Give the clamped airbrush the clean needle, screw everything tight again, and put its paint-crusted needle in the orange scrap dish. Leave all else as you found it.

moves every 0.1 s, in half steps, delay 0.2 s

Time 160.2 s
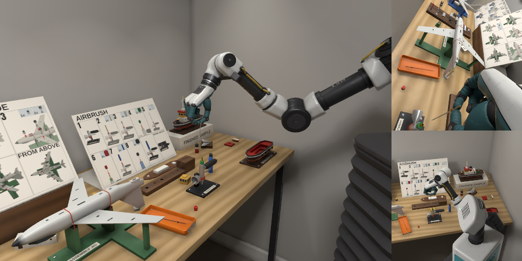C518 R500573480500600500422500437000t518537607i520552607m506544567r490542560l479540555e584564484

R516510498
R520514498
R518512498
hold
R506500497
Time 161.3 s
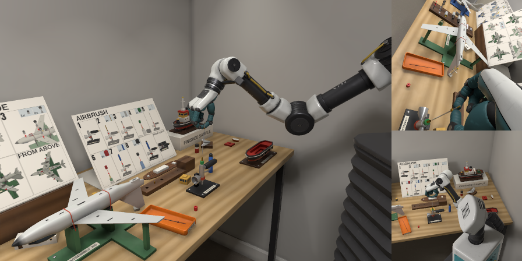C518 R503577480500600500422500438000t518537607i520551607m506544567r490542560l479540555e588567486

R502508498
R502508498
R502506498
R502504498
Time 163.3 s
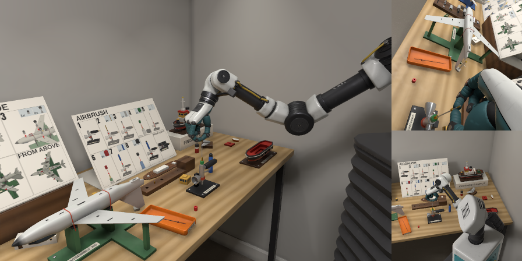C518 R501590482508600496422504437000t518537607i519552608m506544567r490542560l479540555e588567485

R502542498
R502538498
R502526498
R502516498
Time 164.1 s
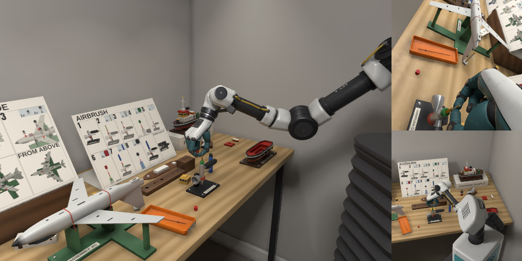C518 R501604482508600496422503437000t518537607i519552608m506544567r490542560l479540555e590571483

hold
hold
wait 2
Rt500501500i500499500
Rt500499500i500501500
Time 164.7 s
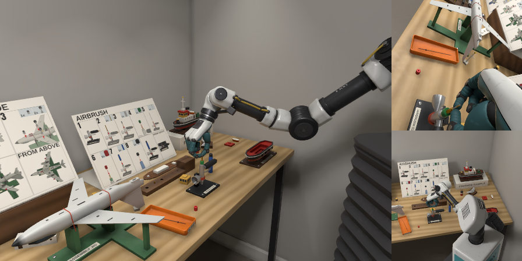C518 R501604482508600496422503437000t518537607i519552608m506544567r490542560l479540555e590571483

Rt500496500i500503500
Rt500494500i499506500
Rt500493501i499511500m500500502r500500502l500500502
Rt500496500i499509500m500499504
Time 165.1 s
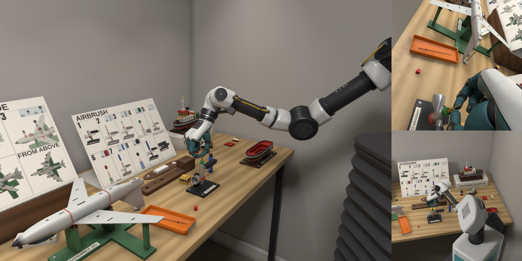C518 R501604482508600496422504437000t518534607i519554608m506544567r490542560l479540555e590571483

Ri499506500
Rt499500499m500500504r500500502l500500502
R502490498m500500503
R502484498r500500502l500500502
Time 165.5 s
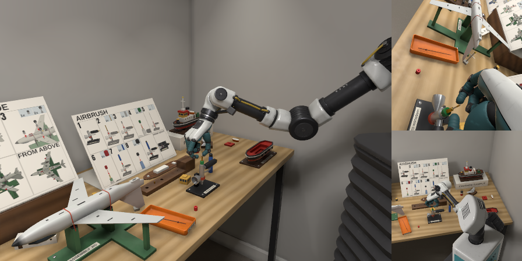C518 R501604482508600496422503437008t518530607i518563608m506543571r490542562l479540557e590571483

R502478498
R502476496r500499501l500499501
R502466496503500504500
R502456496505500509500r500499501
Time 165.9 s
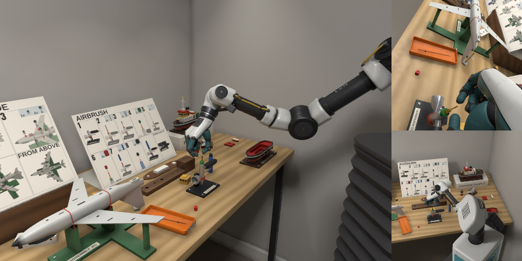C518 R501602482508600496422503437008t517531606i518564608m506543574r490542564l479540559e590570484

R504450497505500511500
R504452499505500511500
R504468499
R502484498
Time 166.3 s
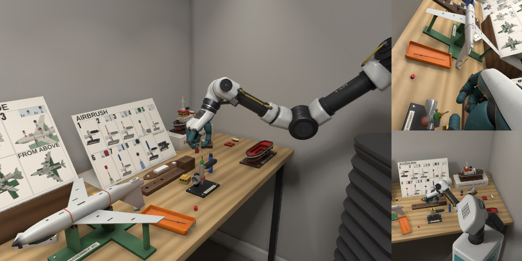C518 R501594482502600499422501437008t517531606i518564608m506543574r490541565l478539559e591571485

hold
hold
hold
Rt500499501i500501502m500501501
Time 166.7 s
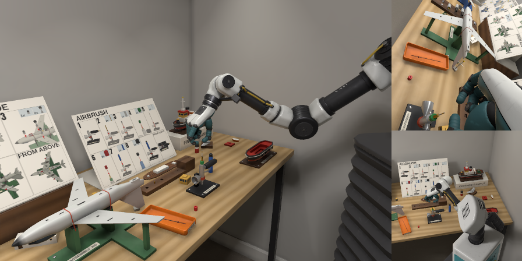C518 R501591482500600500422500437008t517531606i518564608m506543574r490541565l478539559e591571485

Rt501494508i499509511m500501510
Rt501481517i500523517m499511533
Rt500468517i503535514m498539548
Rt498465508i506531505m500560539
Ri505515500m501552519
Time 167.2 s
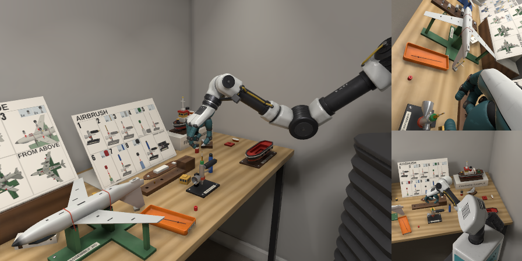C518 R501591482500600500422500437030t518519619i517581623m505546596r490541565l478539559e591571485

Rt498488498i504506498m502526502
Rm501510499
hold
hold
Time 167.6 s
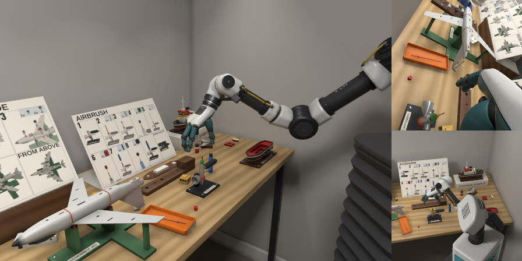C518 R501591482500600500422500437096t516489623i523604625m506603625r490541565l478539559e591571485

hold
R499488460502508500500t500506501i500496501m500496500
R496482421502516500500t500516501i500483501m500488500
R493486394500520500500i500484501m500488500
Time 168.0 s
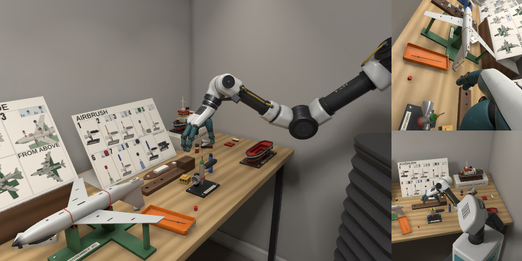C518 R501591482500600500422500438096t515488623i524606624m506606625r490541565l478539559e591571485

R493498394500520500500t499512500i500487500m500488500
R493510396500520500500t499513500i500488500m500488500
R494524405500520500500t500515500i500487500m500488500
R495548423500520500500t500515500i500488500m500488500
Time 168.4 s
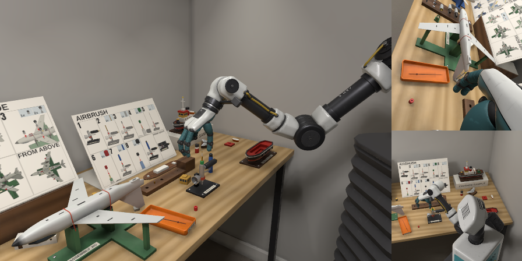C518 R499590462500600500414500449070t515505624i524588625m506592625r490541565l478539559e589575469

R499572445502520500500t500511500i500488500m500488500
R502590470502520502500t500509500i500488500m500488500
R501596488500520502500t500509500i500490500m500488500
R502600496500520502500t500502500i500495500m500490500
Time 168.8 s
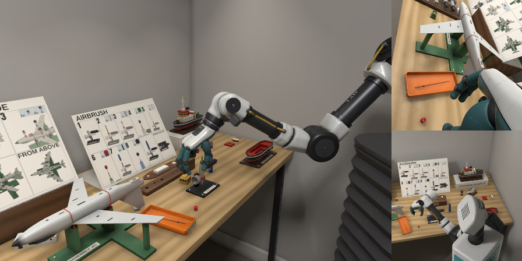C518 R498601448501600500408501461038t515521624i524572625m506577625r490541565l478539559e592578452

R502592498500518500500t500503500i500498500m500495500
R502560498500512500500i500499500m500499500
Rt501507498i499496499m500499499r500500499l501500499
R502500498t500502500i500499500m500498500r500500501l501500500
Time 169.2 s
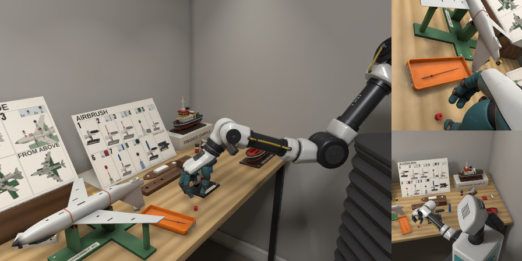C518 R498622448501600500403501474023t515527625i524565625m506566625r490541565l478539559e599582449

Rt500506498i500497499m500496499r500500499l500500499
Rt500499500i500501500m501500500r500500501l500500501
R500504498t500498500i500502500
R500518498t500497501m500501501
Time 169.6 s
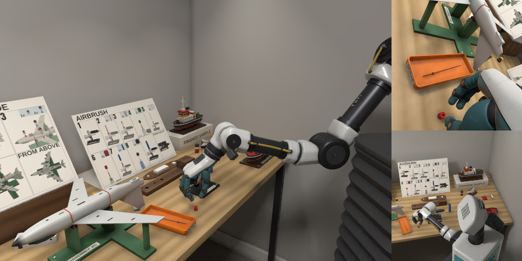C518 R498622448500600500403500475016t515532623i524562625m506563625r490540565l479539559e599583449

R502532498
R502542498
R502538498
R502528498
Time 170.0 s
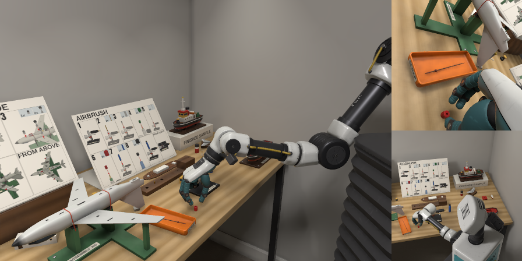C518 R498629448500600500403500475020t515529624i524565625m506564625r490540566l479539560e600583449

R502514500
hold
hold
R502498498
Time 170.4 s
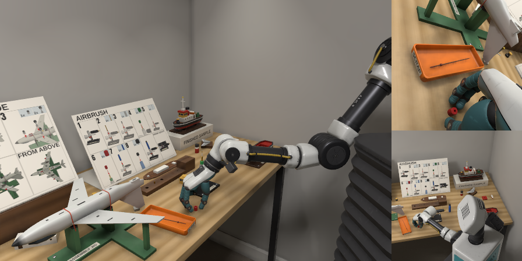C518 R498633448500600499403500475020t515529624i524565625m506564625r490540566l479539560e600583449

Rm500501500
Rt499504500i500497500m500495500
hold
Ri500496500
Rt500504500i500496500m500495500
Rt500504500m500495500
Rt500505500i500496500m500495500
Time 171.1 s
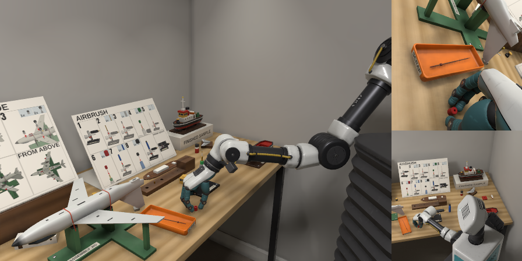C518 R498633448500600500403500475013t515532624i524561625m506559625r490540566l479539560e600583449

Rt500505500i500496500m500495500
Rt500506500i500496500m500495500
Rt500502499i500499500m500498499
Rt501507497i499499499r500500499l500500499
